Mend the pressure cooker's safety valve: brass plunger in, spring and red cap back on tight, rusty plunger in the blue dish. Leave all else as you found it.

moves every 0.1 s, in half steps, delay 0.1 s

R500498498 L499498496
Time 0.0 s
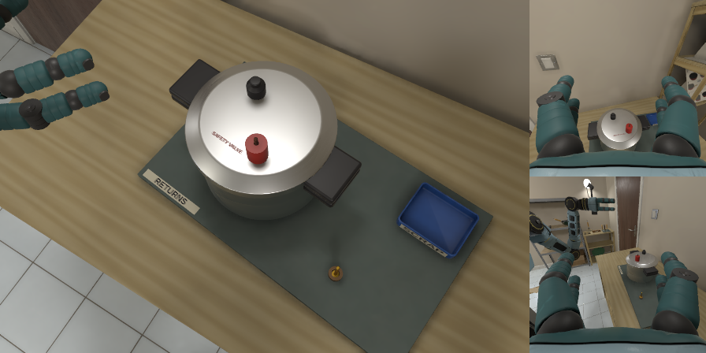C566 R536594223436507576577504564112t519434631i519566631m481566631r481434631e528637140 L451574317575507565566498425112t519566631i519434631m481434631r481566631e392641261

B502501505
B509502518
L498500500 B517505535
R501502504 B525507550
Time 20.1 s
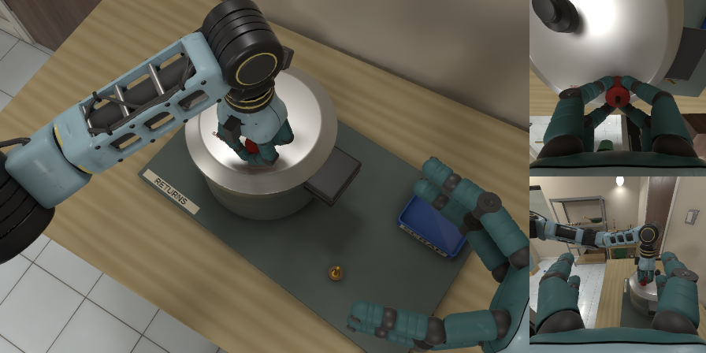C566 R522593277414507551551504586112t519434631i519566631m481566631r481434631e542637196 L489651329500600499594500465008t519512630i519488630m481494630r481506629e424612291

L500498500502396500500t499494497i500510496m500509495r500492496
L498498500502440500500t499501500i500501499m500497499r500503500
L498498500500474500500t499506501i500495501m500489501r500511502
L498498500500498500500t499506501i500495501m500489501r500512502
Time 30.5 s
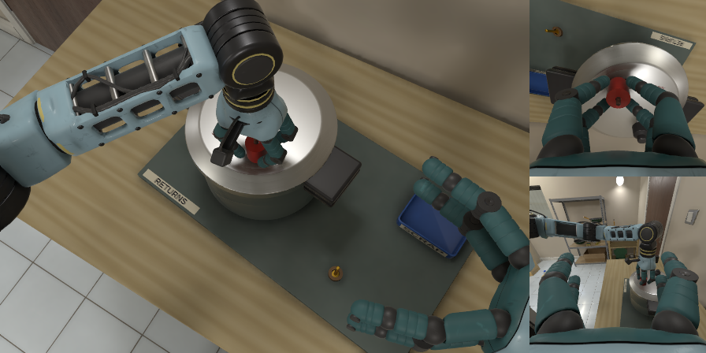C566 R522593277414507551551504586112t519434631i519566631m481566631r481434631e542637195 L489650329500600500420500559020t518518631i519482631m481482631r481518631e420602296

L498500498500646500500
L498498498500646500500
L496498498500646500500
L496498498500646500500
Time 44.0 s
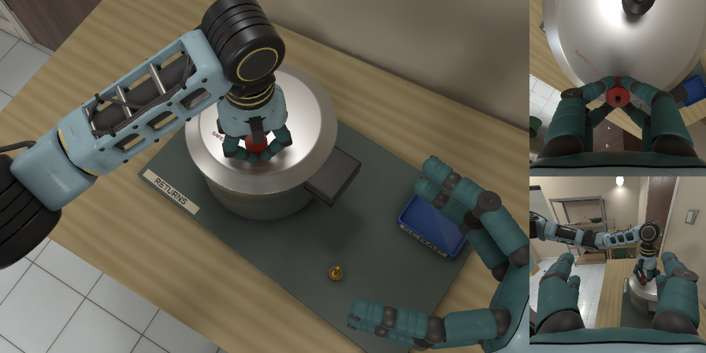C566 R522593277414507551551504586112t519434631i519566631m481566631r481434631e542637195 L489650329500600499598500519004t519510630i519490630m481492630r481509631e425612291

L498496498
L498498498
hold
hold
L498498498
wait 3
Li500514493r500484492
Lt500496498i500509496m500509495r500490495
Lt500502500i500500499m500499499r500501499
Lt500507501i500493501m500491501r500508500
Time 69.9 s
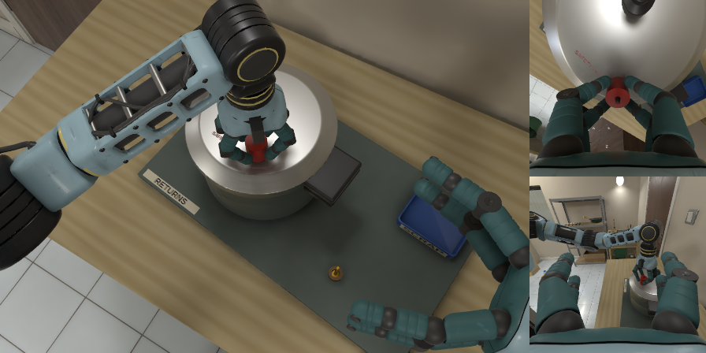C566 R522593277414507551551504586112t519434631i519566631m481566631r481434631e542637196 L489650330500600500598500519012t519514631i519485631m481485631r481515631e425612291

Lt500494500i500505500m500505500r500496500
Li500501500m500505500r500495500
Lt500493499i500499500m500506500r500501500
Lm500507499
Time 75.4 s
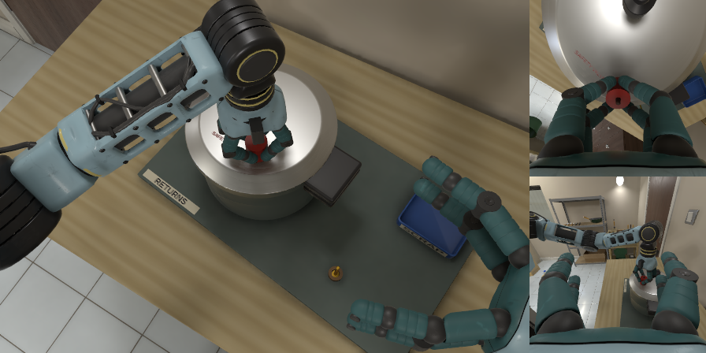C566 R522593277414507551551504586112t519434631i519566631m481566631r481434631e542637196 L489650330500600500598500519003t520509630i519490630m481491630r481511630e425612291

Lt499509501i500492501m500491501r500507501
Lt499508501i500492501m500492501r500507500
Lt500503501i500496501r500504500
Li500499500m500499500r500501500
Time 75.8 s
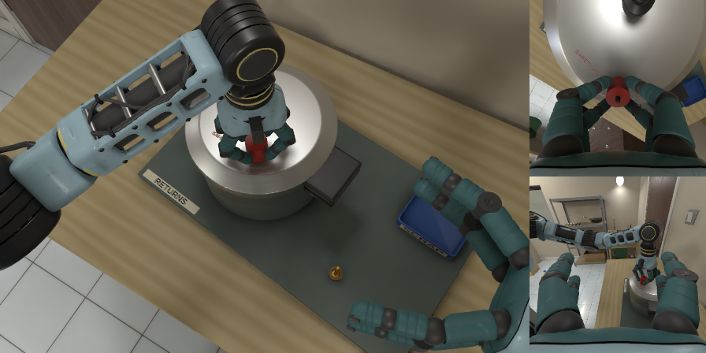C566 R522593277414507551551504586112t519434631i519566631m481566631r481434631e542637195 L489649330500600500598500519021t518519631i519482631m481482631r481518631e425612291

Lt500499500
Lm500501500
hold
L496498498
Lt500495500i500505500m500504500r500495500
hold
Lt500495500i500505500m500505500r500495500
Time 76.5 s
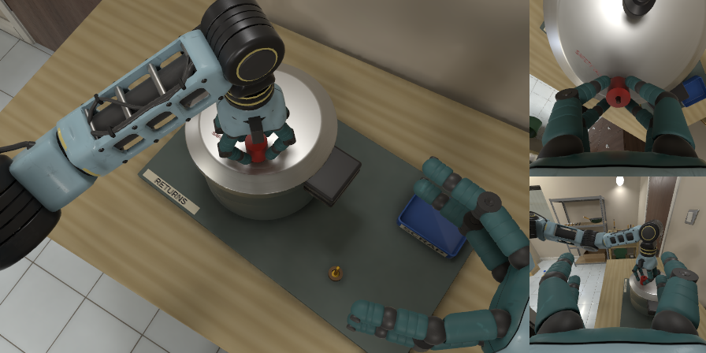C566 R522593277414507551551504586112t519434631i519566631m481566631r481434631e542637196 L489649330500600500598500519014t518515631i519485631m481484631r481515631e425612291

Lt500499500i500505500m500505500r500495500
Li500505500r500495500
Lt500501500i500505500m500499500r500500499
Lt500495498i500506497m500506497r500494497
Lt500490496i500512494m500512495r500487494
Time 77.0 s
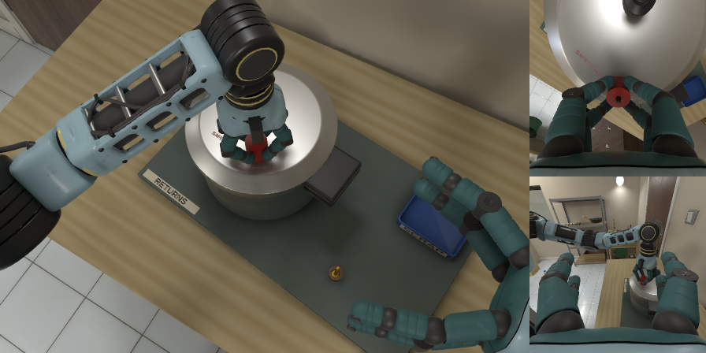C566 R522593277414507551551504586112t519434631i519566631m481566631r481434631e542637196 L489649330500600500598500519009t519514631i519489631m481487631r481513631e425612291

Lt500489496i500514493m500515494r500484493
hold
Lt500492497
Li500513494r500485494
Lm500512494r500485493
Li500514493
Lt499492497m500513494r500485493
Li500515493r500484493
Lt499492496
Lt499494497i500513494m500511495r500486494
Lt499500499i500504497m500504498r500494497
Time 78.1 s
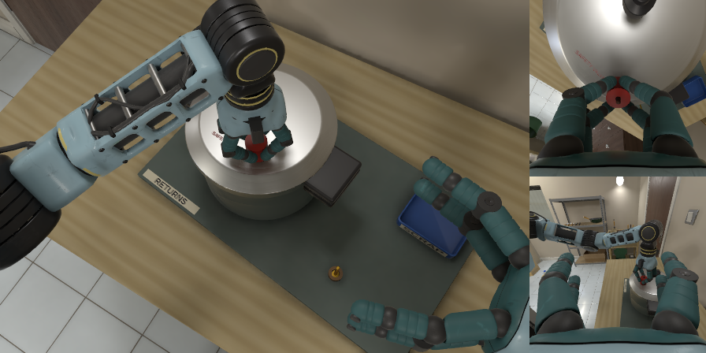C566 R522593277414507551551504586112t519434631i519566631m481566631r481434631e542637196 L489650330500600500598500519002t519509630i519491630m481491630r481510630e425612291

Lt499506501i500495500m500495501r500504500
Lt499508502i500492501m500491502r500507501
Lt500508501i500491501m500491501r500507500
Lt500506501i500493501m500492501r500506500
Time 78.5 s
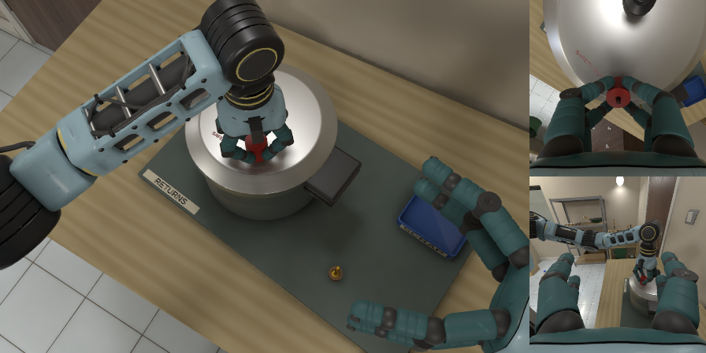C566 R522593277414507551551504586112t519434631i519566631m481566631r481434631e542637196 L489649330500600500598500519014t518516631i519486630m481485631r481515631e425612291

Lt500502500i500497500m500497500r500503500
Lt500499500m500501500r500501500
Li500501500m500501500r500499500
Lm500501500
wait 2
Lt500495500i500505500m500505500r500496500
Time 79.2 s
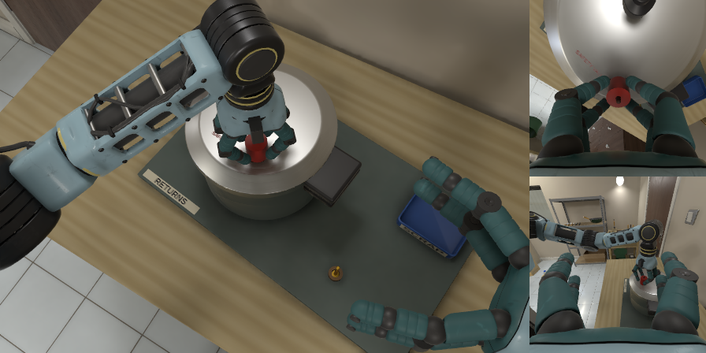C566 R522593277414507551551504586112t519434631i519566631m481566631r481434631e542637196 L489649330500600500598500519020t519518631i519482631m481482631r481518631e425612291

hold
Lt500495500i500505500m500505500r500496500
Lt500495500i500505500m500505500r500496500
Lt500495500i500505500m500505500r500496500
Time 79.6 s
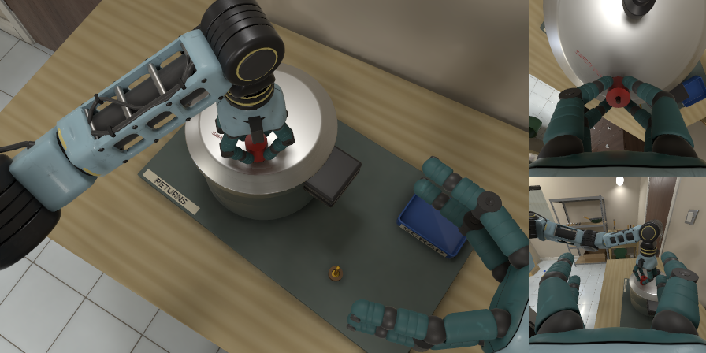C566 R522593277414507551551504586112t519434631i519566631m481566631r481434631e542637196 L489649330500600500598500519009t519512632i519488631m481487631r481514631e425612291

Lt500494500i500502500m500506500r500501500
Lt500493500i500499500m500506500r500501500
Lt500493499m500507499
Lt500495497i500506498m500506497r500495498
Lt499491495i500513495m500512494r500488496
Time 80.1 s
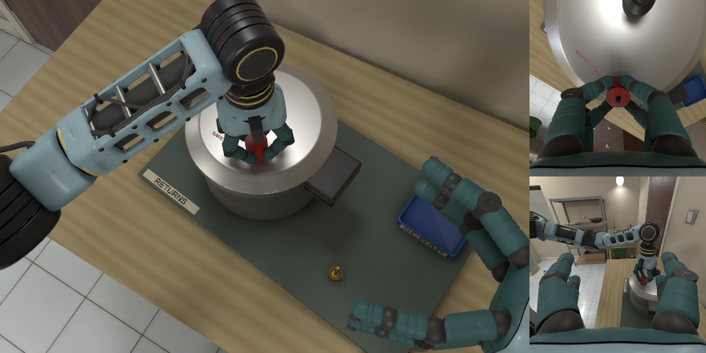C566 R522593277414507551551504586112t519434631i519566631m481566631r481434631e542637196 L489649330500600500598500519006t519510633i519487632m481490633r481514631e425612291

Lt499488493i500519491m500518490r500483492
Lt499490495i500513494m500514493r500488495
Lt499491496m500513494
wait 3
Li500512495
Lt499496498i500507497m500508496r500494498
Lt499504500i500499500m500498499r500501500
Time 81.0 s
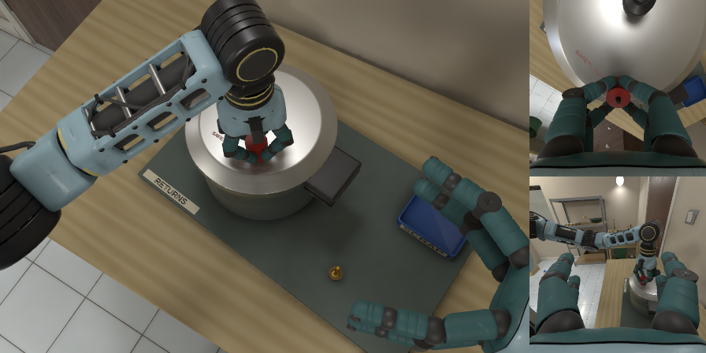C566 R522593277414507551551504586112t519434631i519566631m481566631r481434631e542637196 L489650330500600500598500519002t520508631i519490631m481491631r481511630e425612291

Lt499509500i500493500m500492500r500506501
Lt499509500i500492500m500491500r500506501
Lt499507500i500492500m500492500r500506501
Li500496500
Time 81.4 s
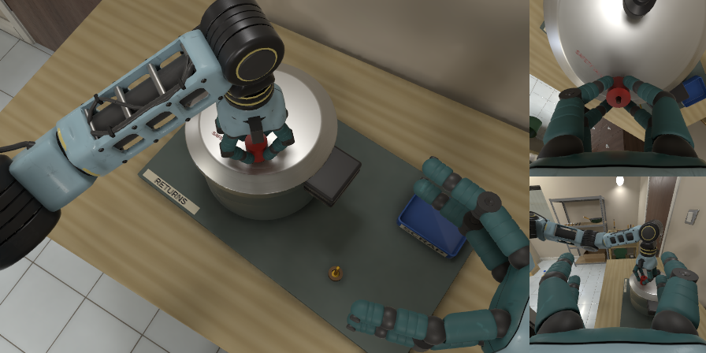C566 R522593277414507551551504586112t519434631i519566631m481566631r481434631e542637196 L489649330500600500598500519017t519517631i519484631m481484631r481516631e425612291

Lt500501500i500499500m500499500r500501500
Lt500499500
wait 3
Lt500495500i500504500m500505500r500495500
hold
Lt500495500i500504500m500505500r500495500
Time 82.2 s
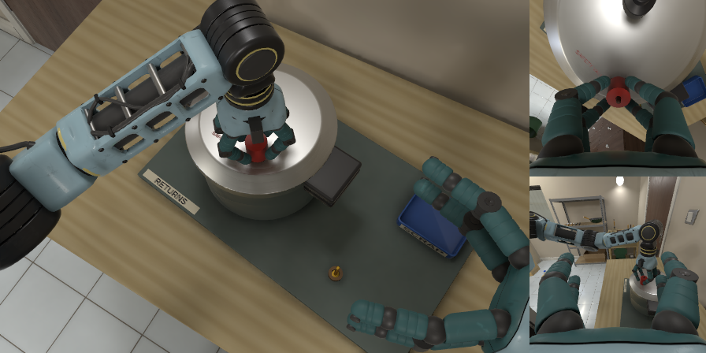C566 R522593277414507551551504586112t519434631i519566631m481566631r481434631e542637196 L489649330500600500598500519015t518515631i519484631m481485631r481515631e425612291

Lt500501500i500504500m500505500r500495500
Lt500501500i500504500m500505500r500494500
Li500504501m500499500r500499500
Lt500499500i500501500m500501500r500498499
Lt500494498i500506497m500508497r500491496
Lt500491496i500511494m500514494r500485493
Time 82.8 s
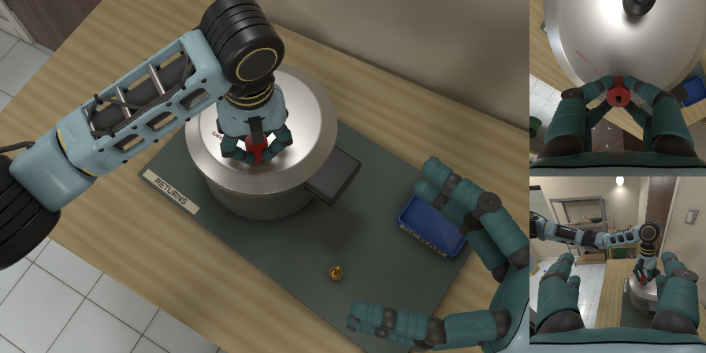C566 R522593277414507551551504586112t519434631i519566631m481566631r481434631e542637196 L489649330500600500598500519011t518515631i519488631m481487631r481513632e425612291

Li500511495
L496498498
Lr500488495
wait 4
Lt500498499i500505497m500505497r500493496
Lt500503501i500498500m500497500r500501499
Lt500506501i500493501m500492501r500507500
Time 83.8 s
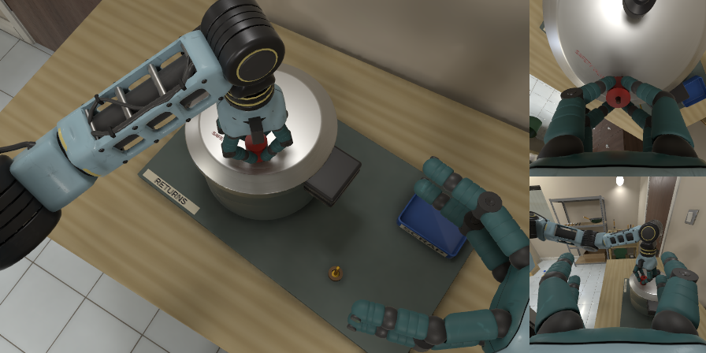C566 R522593277414507551551504586112t519434631i519566631m481566631r481434631e542637195 L489650330500600500598500519007t519513630i519489630m481490630r481511630e425612291

Lt500506501i500493501m500491501r500507500
Lt499505501i500493501m500492501r500507501
Li500497501m500496501r500504501
Lt500500501m500499500r500501500
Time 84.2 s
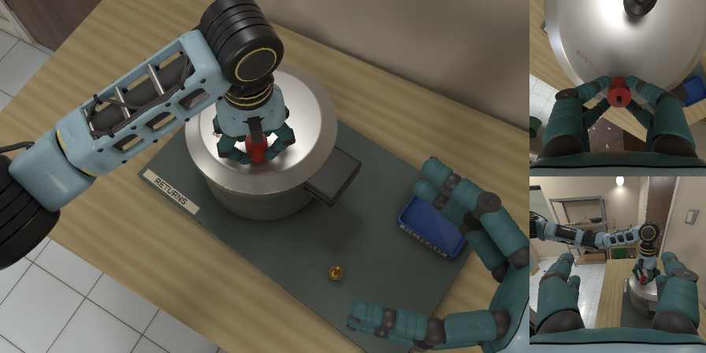C566 R522593277414507551551504586112t519434631i519566631m481566631r481434631e542637196 L489649330500600500598500519021t518519631i519482631m481481631r481519631e425612291

Lt500499500
Lm500501500r500499500
Lt500494500i500506500m500505500r500495500
hold
Lt500495500i500506500m500505500r500495500
Lt500501500i500506500m500505500r500495500
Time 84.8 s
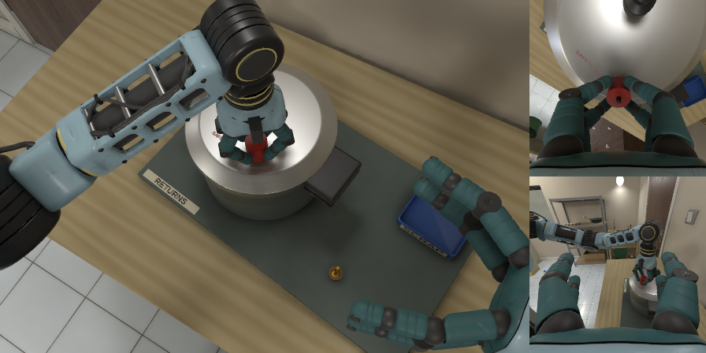C566 R522593277414507551551504586112t519434631i519566631m481566631r481434631e542637196 L489649330500600500598500519011t519514632i519487631m481486631r481514631e425612291

Li500506499m500505500r500495500
Lt500498499i500502499m500501499r500499499
Lt500492498i500508497m500507497r500493497
Lt500488496i500514493m500513494r500486494
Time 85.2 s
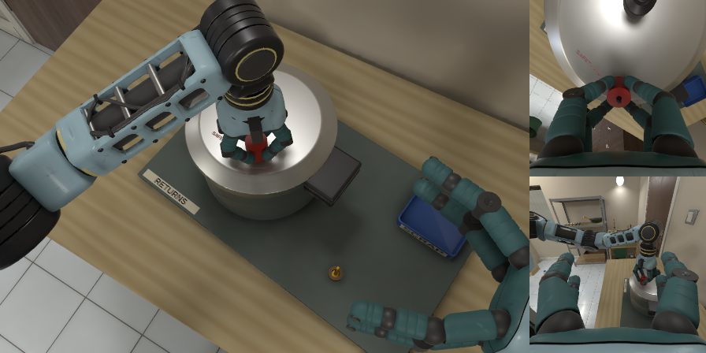C566 R522593277414507551551504586112t519434631i519566631m481566631r481434631e542637196 L489650330500600500598500519008t519513631i519489631m481489631r481513631e425612291

Lt500487495i500518491m500517492r500482492
Lt500489495
Lm500514493
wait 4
Lt499495498i500510495m500508496r500490495
Lt499503500i500499499m500498500r500499499
Lt499508501i500492500m500492501r500506500
Lt499508501i500491501m500491501r500507501
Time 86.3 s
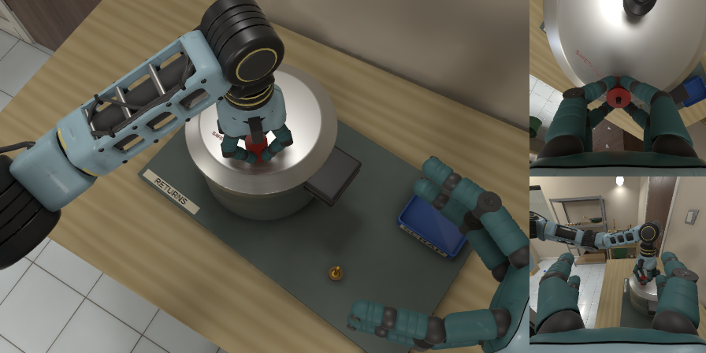C566 R522593277414507551551504586112t519434631i519566631m481566631r481434631e542637195 L489650330500600500598500519005t519511630i519490630m481490630r481512631e425612291

Lt499507501i500491501m500491501r500507501
Lt500504501i500495501m500495501
Lt500501500i500499500m500499500r500501500
Lt500499500
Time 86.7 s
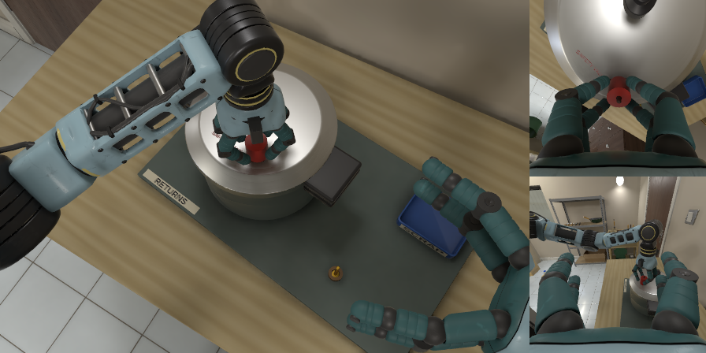C566 R522593277414507551551504586112t519434631i519566631m481566631r481434631e542637196 L489649330500600500598500519020t518518631i519482631m481481631r481519631e425612291

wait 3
Lt500495500i500505500m500505500r500495500
hold
Lt500495500i500505500m500505500r500495500
Lt500501500i500505500m500505500r500495500
Lt500501500i500505500m500505500r500495500
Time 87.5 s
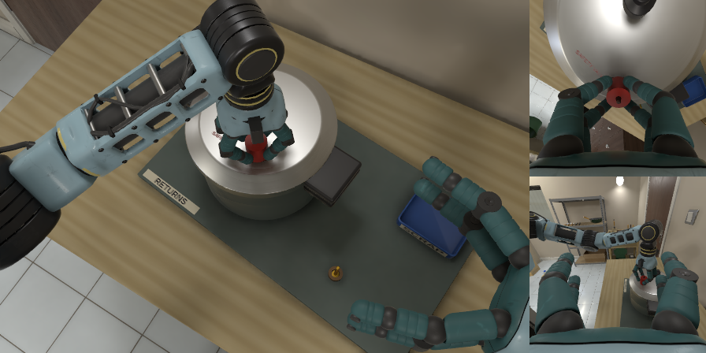C566 R522594277414507551551504586112t519434631i519566631m481566631r481434631e542637196 L489649330500600500598500519011t518514632i519486631m481486631r481514631e425612291

Li500505500m500505500r500499500
Li500500499m500505500
Li500499499m500506499r500500499
Lm500506499
Lt500495498i500508498m500507497r500491497
Lt500491497i500514495m500512494r500486495
Lt500491496i500514494m500513493r500485494
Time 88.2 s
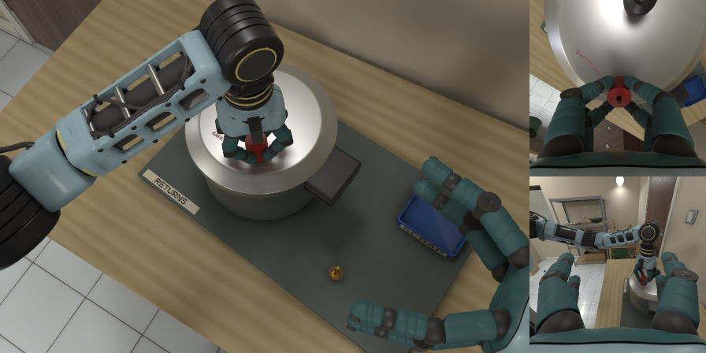C566 R522593277414507551551504586112t519434631i519566631m481566631r481434631e542637196 L489649329500600500598500519009t519514631i519490631m481491632r481512631e425612291

Lt500492497
Li500513494m500512494
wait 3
Li500512495
Lt499497498i500507496m500507496r500492496
Lt499502500i500498499m500497499r500500499
Lt500506501i500492501m500491500r500506500
Li500492501m500490500r500507500
Lt500505501i500492501m500491501r500507501
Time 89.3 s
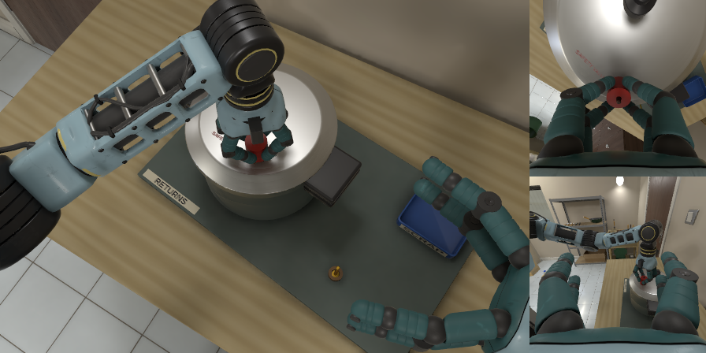C566 R522593277414507551551504586112t519434631i519566631m481566631r481434631e542637196 L489650330500600500598500519013t519515631i519487630m481487630r481514631e425612291

Li500496500m500495500r500504500
Lt500501500i500499500m500499500r500501500
Lt500499500
Lt500499500r500499500
Lt500495500i500505500m500504500r500495500
Lt500495500
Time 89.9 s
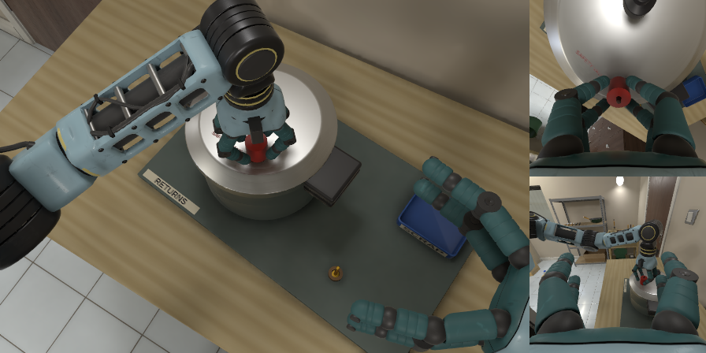C566 R522593277414507551551504586112t519434631i519566631m481566631r481434631e542637196 L489649330500600500598500519020t519518631i519482631m481482631r481518631e425612291

Lt500495500i500505500m500504500r500495500
Lt500495500i500505500m500504500r500495500
Lt500494500i500505500m500504500r500495500
Lt500494500i500505500m500504500r500501500
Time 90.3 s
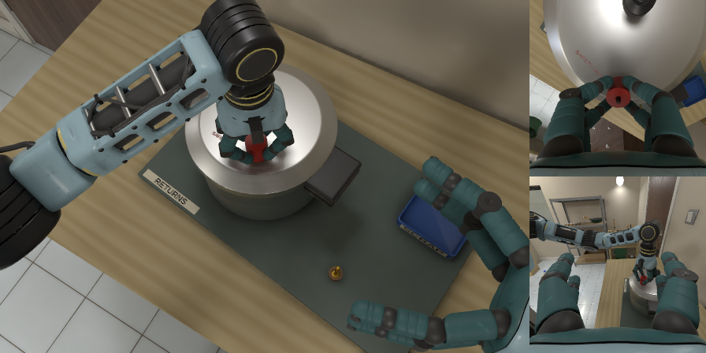C566 R522594277414507551551504586112t519434631i519566631m481566631r481434631e542637196 L489649330500600500598500519008t519512632i519488631m481487631r481513631e425612291

Lt500493499i500499500m500504500r500501500
Lt500493499m500505500
Lm500505500
Lm500506500
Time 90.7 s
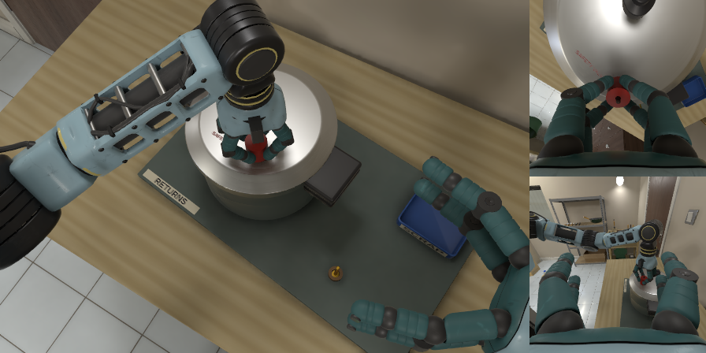C566 R522594277414507551551504586112t519434631i519566631m481566631r481434631e542637195 L489649330500600500598500519006t520509633i519487632m481489632r481514632e425612291

Lm500507499
Lt499493497i500506498m500506497r500494498
Lt499489495i500513495m500513494r500487495
Lt499485493i500518492m500518490r500481492
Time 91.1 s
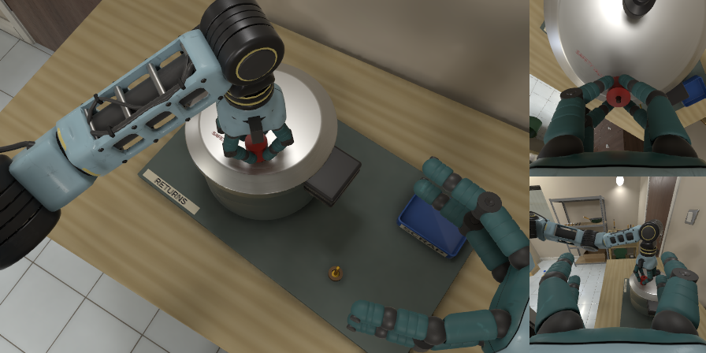C566 R522594277414507551551504586112t519434631i519566631m481566631r481434631e542637196 L489649330500600500598500519003t520508632i519489631m481491632r481512631e425612291

Lt499485493i500517492m500519490
Lt498490495i500511495m500513494r500489495
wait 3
Lm500512494
Lt499495497i500506497m500507496r500493497
Lt499504499i500498499m500498499r500501499
Lt499510500i500493501m500492500r500506501
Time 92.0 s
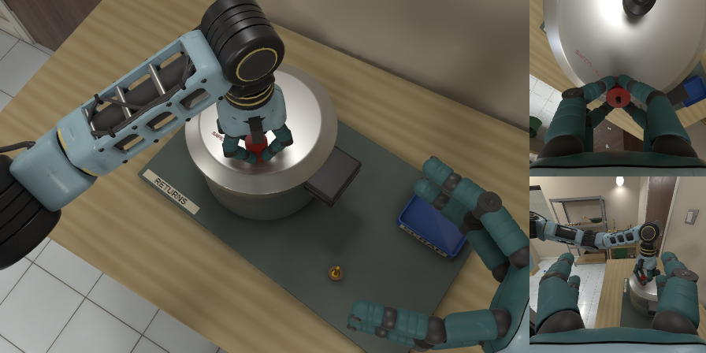C566 R522593277414507551551504586112t519434631i519566631m481566631r481434631e542637196 L489650330500600500598500519002t520507631i519490630m481491631r481512631e425612291

Lt499511500i500492501m500491500r500506501
Lt499510500i500492501m500491500r500506501
Lt499506500i500497500m500495500
Lt499501500m500499500r500501500
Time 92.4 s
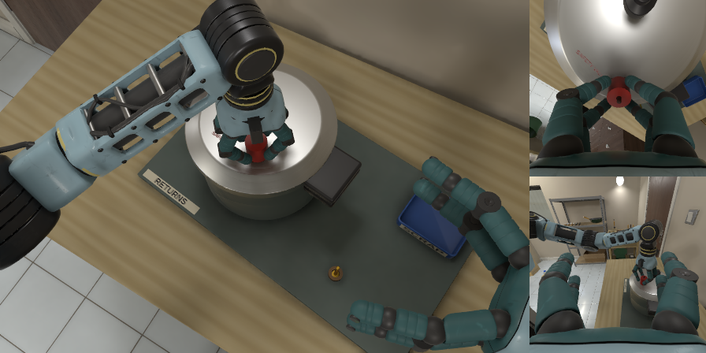C566 R522593277414507551551504586112t519434631i519566631m481566631r481434631e542637196 L489649329500600500598500519021t519519631i519482631m481482631r481518631e425612291

Lt500498500
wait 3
Lt500495500i500505500m500504500r500494500
hold
Lt500495500m500504500r500494500
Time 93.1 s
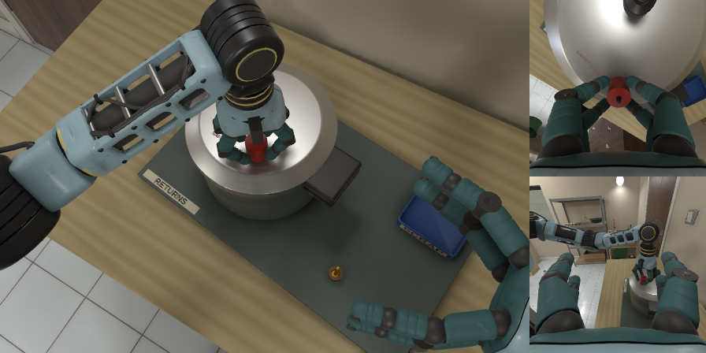C566 R522593277414507551551504586112t519434631i519566631m481566631r481434631e542637196 L489649330500600500598500519016t519516631i519484631m481483631r481516631e425612291

Lt500501500i500505500m500504500r500494500
Lt500501500i500505500m500504500r500499499
Li500505500m500504500
Li500499500m500505500r500500499
Lm500505500
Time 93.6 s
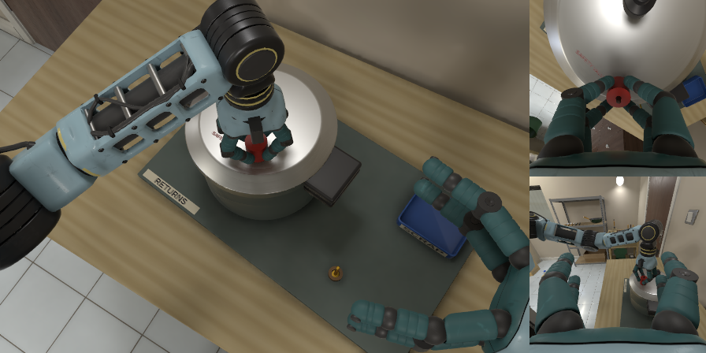C566 R522593277414507551551504586112t519434631i519566631m481566631r481434631e542637196 L489649329500600500598500519011t519515631i519489631m481489631r481514631e425612291

Lm500505500
Lm500506500
Lt500497499i500505498m500505498r500495498
Lt500492497i500512495m500511494r500489495
Lt500488495i500517492m500517490r500483492
Lt500491496i500514494m500515492r500485494
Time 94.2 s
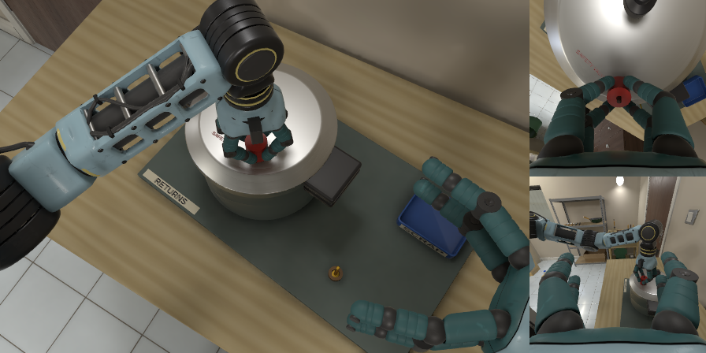C566 R522593277414507551551504586112t519434631i519566631m481566631r481434631e542637196 L489650329500600500598500519007t519513630i519490630m481492631r481512630e425612291

Lt499494497i500511495m500512494r500488495
Lt499493497i500513494m500513493r500487494
Lt499495498i500511495m500512494r500488495
Li500510496m500511495r500489496
